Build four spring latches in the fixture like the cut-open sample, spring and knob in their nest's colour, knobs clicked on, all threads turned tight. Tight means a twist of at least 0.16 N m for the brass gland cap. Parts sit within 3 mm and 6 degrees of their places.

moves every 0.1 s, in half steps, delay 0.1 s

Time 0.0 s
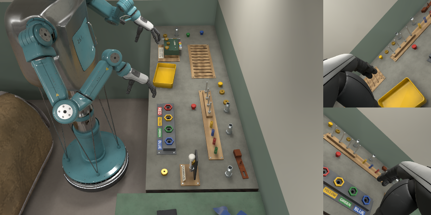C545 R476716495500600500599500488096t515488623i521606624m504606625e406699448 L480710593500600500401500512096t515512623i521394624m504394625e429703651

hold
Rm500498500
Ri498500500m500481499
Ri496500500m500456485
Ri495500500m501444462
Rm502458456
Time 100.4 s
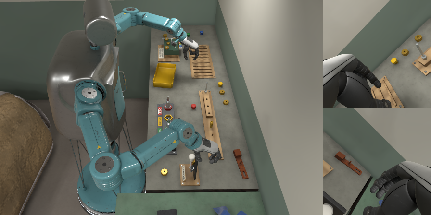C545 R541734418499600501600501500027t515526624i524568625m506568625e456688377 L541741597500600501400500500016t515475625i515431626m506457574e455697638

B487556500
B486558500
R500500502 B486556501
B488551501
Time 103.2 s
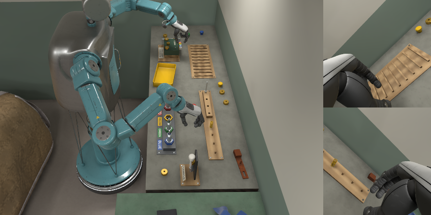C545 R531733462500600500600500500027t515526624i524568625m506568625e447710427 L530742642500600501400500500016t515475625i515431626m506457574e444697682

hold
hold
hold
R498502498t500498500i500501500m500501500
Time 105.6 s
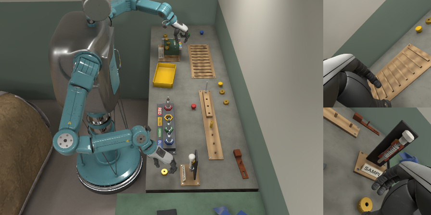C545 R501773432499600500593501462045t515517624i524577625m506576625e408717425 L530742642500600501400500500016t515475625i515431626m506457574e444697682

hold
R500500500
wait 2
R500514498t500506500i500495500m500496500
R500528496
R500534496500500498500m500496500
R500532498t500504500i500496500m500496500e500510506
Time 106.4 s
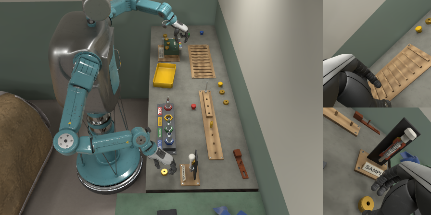C545 R501775432499600500593501462038t515521624i524573625m506574625e408718426 L530742642500600501400500500016t515475625i515431626m506457574e444697682

R500520500t500503500i500496500m500496500
Rt500503500i500496500m500496500
R500502500t500503500i500496500m500496500
Rt500504500i500496500m500496500
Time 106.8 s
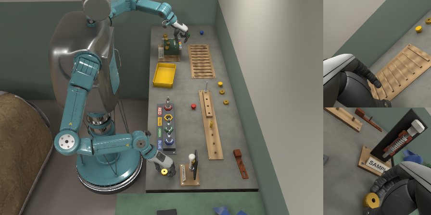C545 R501780431500600500593500462030t515524624i524569625m506569625e407719426 L530742642500600501400500500016t515475625i515431626m506457574e444697682

Rt500501500i500496500m500496500
Rt500498500i500495500m500496500
Rt500502500i500499500m500499500
Rt500508498i500499499m500499499
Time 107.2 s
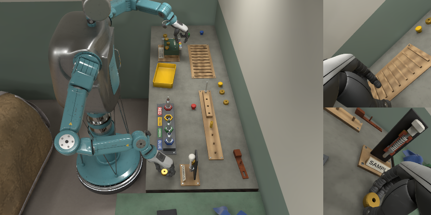C545 R501780432500600500593500462025t515525624i524565626m506565625e407719426 L530742642500600501400500500016t515475625i515431626m506457574e444697682

Rt501514497i499498499m500498499
Rt501513497i499496499m500496499
R500496500i499494498m500495498
R500480502i499493498m500494498
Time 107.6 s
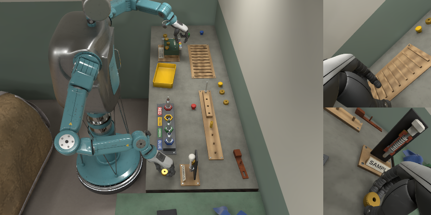C545 R501780432500600500593500462023t515528624i524566625m506566625e407719426 L530742642500600501400500500016t515475625i515431626m506457574e444697682

R504460504498498500500
R515444511498486500500
R524440520500474500500
R532448528502466500500
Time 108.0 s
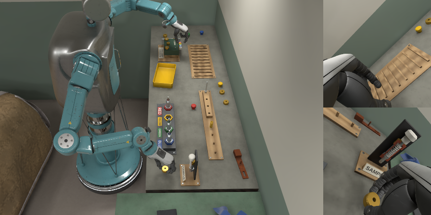C545 R502773433500600499594499466023t515528624i524565625m507565625e408716424 L530742642500600501400500500016t515475625i515431626m506457574e444697682

R537460533500464502500
R535468535500460500500
R529470538500460500500
R519472543502460500500
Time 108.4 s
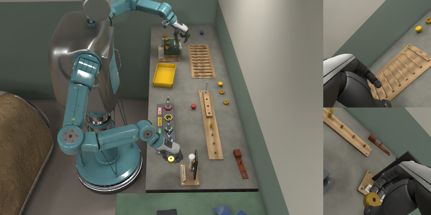C545 R509764439500600499600500491023t515528624i524565625m507565625e416706420 L530742642500600501400500500016t515475625i515431626m506457574e444697682

R514470547502460500500
R508472550500460500500
R504472550500460500500
R498472552502460500500
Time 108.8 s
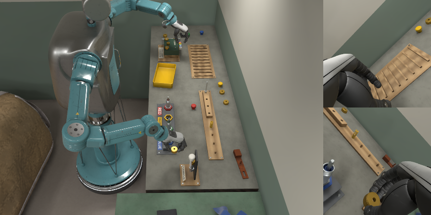C545 R513758448500600499598500520023t515528624i524565625m507565625e423696417 L530742642500600501400500500016t515475625i515431626m506457574e444697682

R494472555502460500500
R490472557500460500500
R487472559500460500500
R484472557500462502500
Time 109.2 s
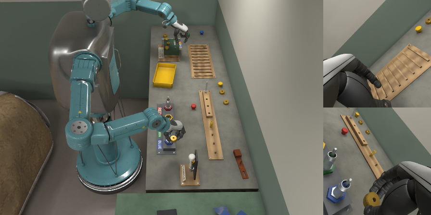C545 R512752460500600500588500547023t515528624i524565625m507565625e426696417 L530742642500600501400500500016t515475625i515431626m506457574e444697682

R482476554502464502500
R485480543502472500500
R488486529500480500500
R493492515
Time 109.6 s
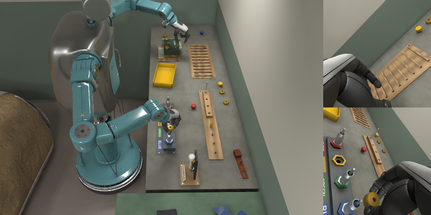C545 R508747471500600500574500568023t515528624i524565625m507565625e429701419 L530742642500600501400500500016t515475625i515431626m506457574e444697682

R498498506
hold
hold
hold
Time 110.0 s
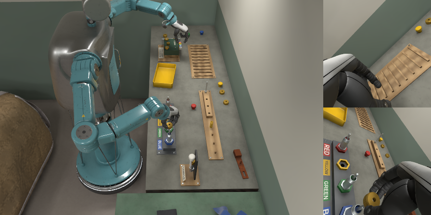C545 R508746473500600500571500571023t515528624i524565625m507565625e430702419 L530742642500600501400500500016t515475625i515431626m506457574e444697682

R502512498502500498500
R502526496
R500530496
R500524498
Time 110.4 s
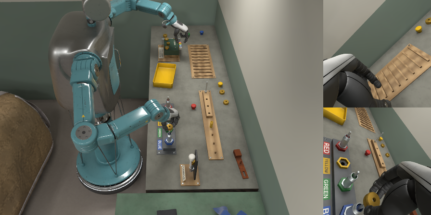C545 R508749472501600501571499571023t515528624i524565625m507565625e429703419 L530742642500600501400500500016t515475625i515431626m506457574e444697682

R500520498
R500520500
R500522500
R500520500
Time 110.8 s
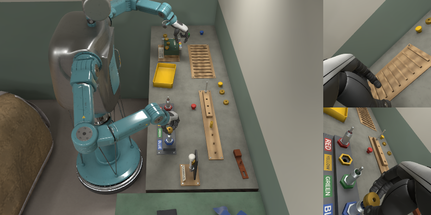C545 R508754472501600500571499571023t515528624i524565625m507565625e429705420 L530742642500600501400500500016t515475625i515431626m506457574e444697682

R500512500
hold
hold
R500506500
R500514500500500498500
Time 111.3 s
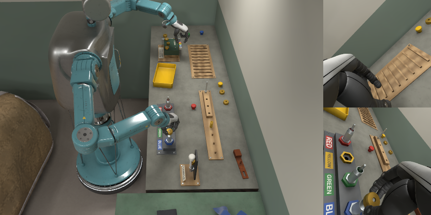C545 R508756472501600500571499571023t515528624i524565625m507565625e429706420 L530742642500600501400500500016t515475625i515431626m506457574e444697682

R500516500
R500514500t502511498m499494498
hold
R500504500
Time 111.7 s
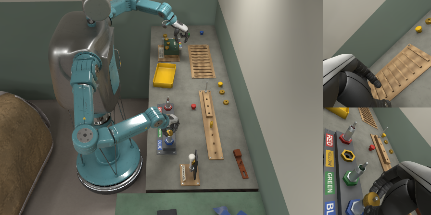C545 R508759472502600500571499571023t515528624i524565625m506565625e428707420 L530742642500600501400500500016t515475625i515431626m506457574e444697682

hold
hold
R500502500500524500500t502514496i499493498m500494497
R500502500500550500500t502515496e486502499
